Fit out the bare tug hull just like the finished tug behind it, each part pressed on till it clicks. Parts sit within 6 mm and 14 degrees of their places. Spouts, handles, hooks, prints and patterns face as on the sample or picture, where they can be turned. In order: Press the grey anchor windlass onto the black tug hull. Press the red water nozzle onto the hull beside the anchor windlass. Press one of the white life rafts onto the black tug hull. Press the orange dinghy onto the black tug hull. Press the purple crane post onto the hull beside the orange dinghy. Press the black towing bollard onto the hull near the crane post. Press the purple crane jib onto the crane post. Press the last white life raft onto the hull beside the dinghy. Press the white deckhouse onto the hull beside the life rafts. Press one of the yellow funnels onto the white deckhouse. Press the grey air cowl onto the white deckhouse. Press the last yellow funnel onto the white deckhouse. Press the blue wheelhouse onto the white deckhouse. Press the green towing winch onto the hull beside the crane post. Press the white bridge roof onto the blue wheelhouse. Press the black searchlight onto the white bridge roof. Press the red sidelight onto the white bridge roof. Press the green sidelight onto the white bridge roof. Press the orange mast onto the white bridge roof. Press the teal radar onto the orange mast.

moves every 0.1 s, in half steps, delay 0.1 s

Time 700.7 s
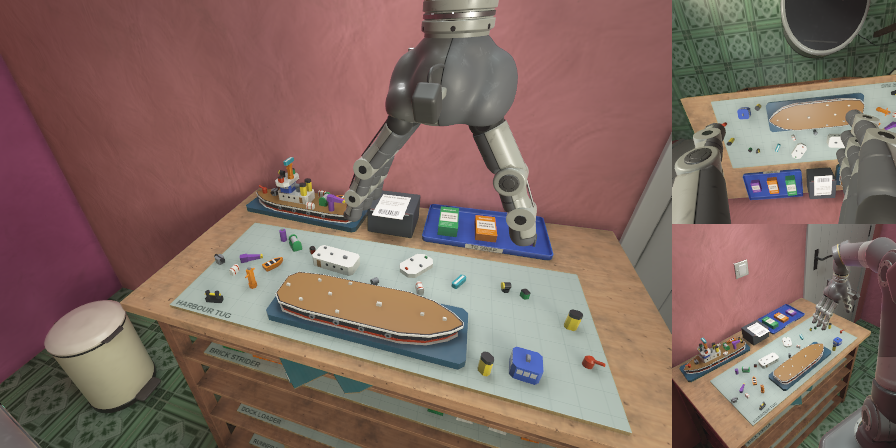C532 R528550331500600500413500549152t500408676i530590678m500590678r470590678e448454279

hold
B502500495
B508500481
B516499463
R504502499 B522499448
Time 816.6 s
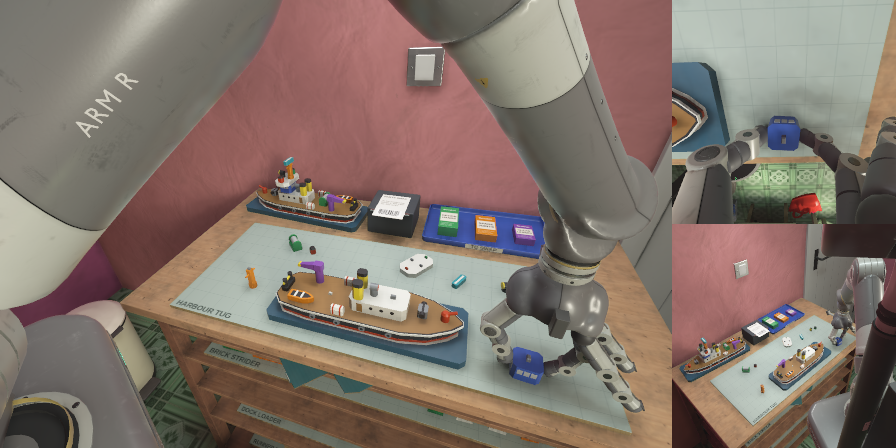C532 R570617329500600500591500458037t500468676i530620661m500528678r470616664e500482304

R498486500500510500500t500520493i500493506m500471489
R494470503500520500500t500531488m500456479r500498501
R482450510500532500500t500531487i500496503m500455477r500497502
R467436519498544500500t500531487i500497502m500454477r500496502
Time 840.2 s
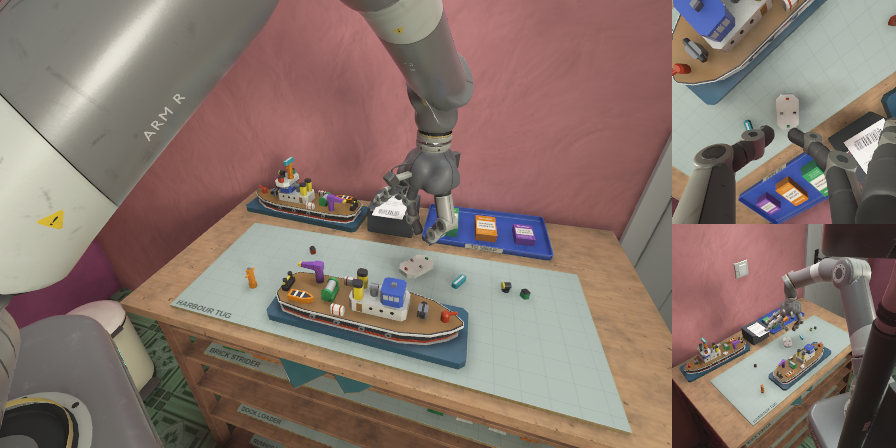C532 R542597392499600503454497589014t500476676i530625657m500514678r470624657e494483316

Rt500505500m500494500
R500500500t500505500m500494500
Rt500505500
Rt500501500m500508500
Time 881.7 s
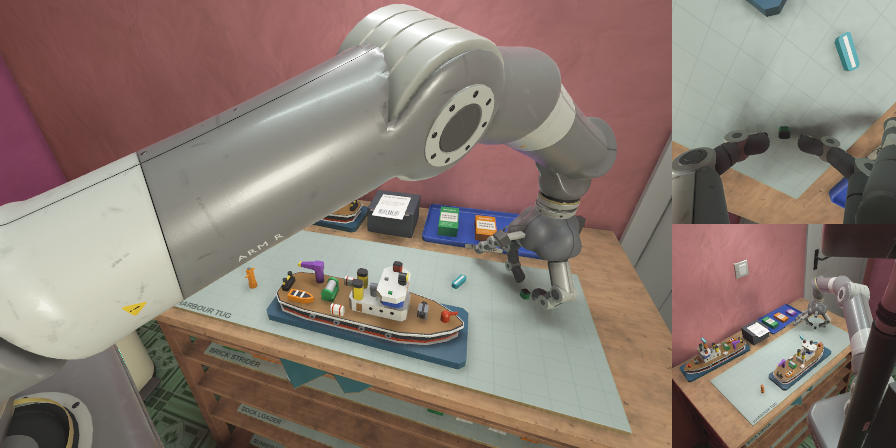C532 R589619369500600500481500598033t500470657i530624657m500527660r470624657e515515314

R500518500
R500520500m500495500
R500514500m500495500
R498508500t500502500m500495500
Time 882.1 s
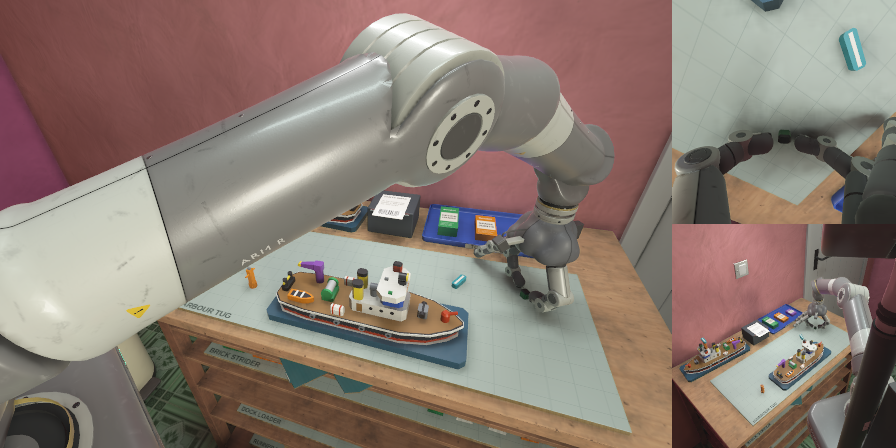C532 R589622369500600500482500598023t500476657i530624657m500522660r470624657e516517314

R500504500t500503500m500495500
Rt500503500m500495500
Rt500504500m500495500
Rt500504500m500495500
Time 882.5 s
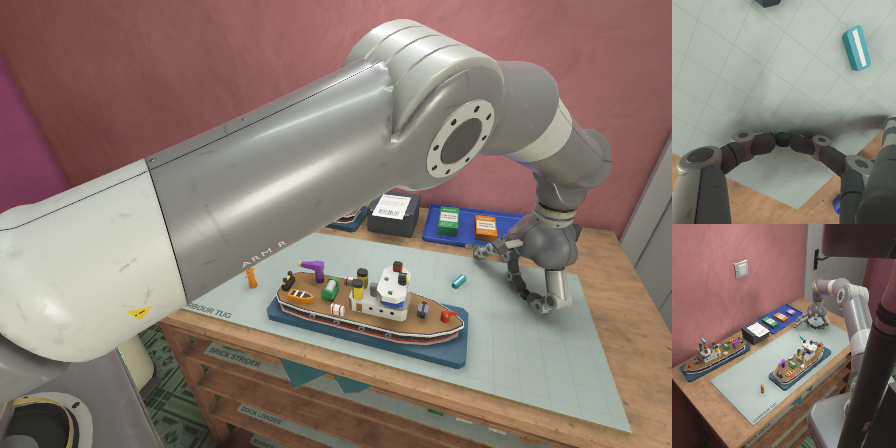C532 R589623369500600500481500598015t500478658i530624657m500516660r470624657e516517314

Rt500500499m500499499
R498498500t500501498i500497503m500496497r500497503
R498488500t500503498i500493506m500493496r500493506
R498470500500496500500t500504498i500493506m500493496r500493506
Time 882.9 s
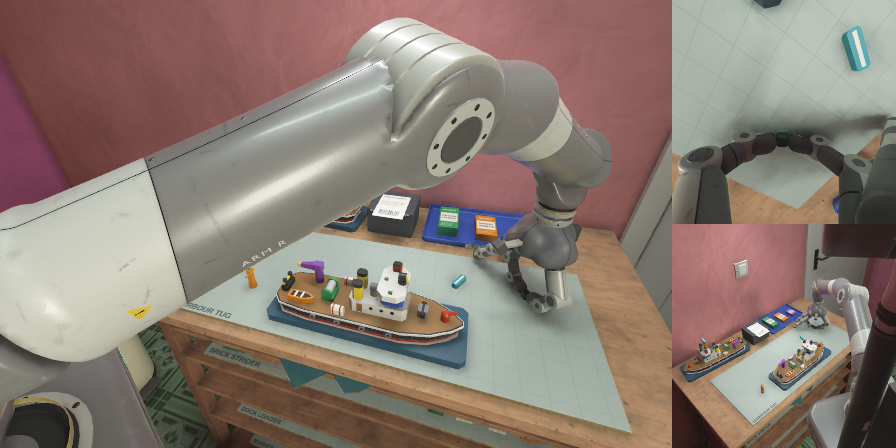C532 R589622369500600500481500598012t500479657i530622660m500514659r470622660e516516314

R489444496498486498500t500505498i500492506m500493497r500492506
R478424492498476498500i500492506r500492506
R457416486498468500500i500492506r500492506
R437422480498466500500i500492505m500493497r500492505e468406459
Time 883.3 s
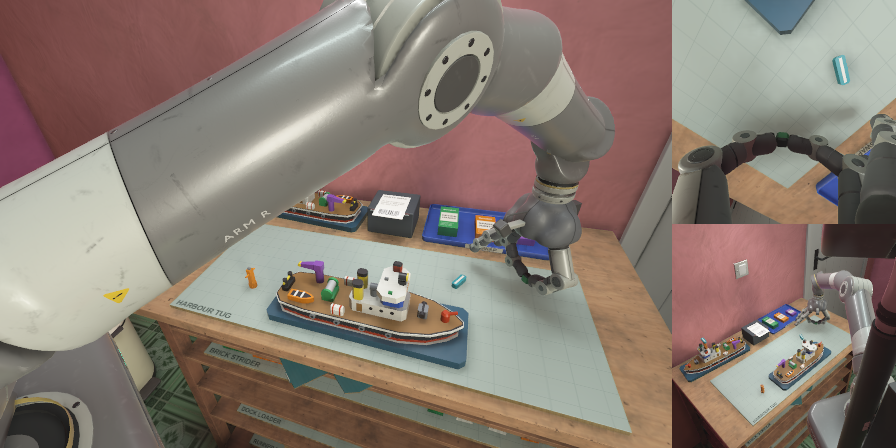C532 R583607367501600499465501594011t500479658i530612667m500514659r470612667e511502310

R422432476498466500500i500492505r500492505
R413440472498466500500i500493504r500493504
R409450471496466501500i500493504r500493504
R404456470496466501500
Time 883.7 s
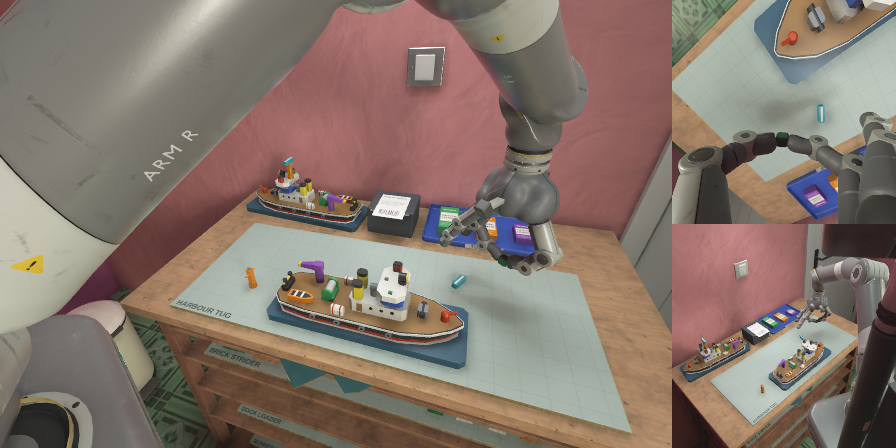C532 R565594362502600498442503581011t500479658i530603673m500514659r470603673e500482301

R402464470498466500500i500495502r500495502
R400470469498466500500
R400476467498466500500t500505498i500496501r500497501
R398482469498466502500i500496502r500496501
